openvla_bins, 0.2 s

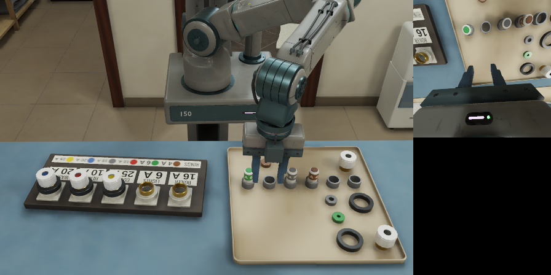R 125 78 831, 0 77 63, 100 3 -4, 39. Base. Camera 710, -1 -77 -64

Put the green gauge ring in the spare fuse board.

164 130 124 128 109 111 91 128 128 128
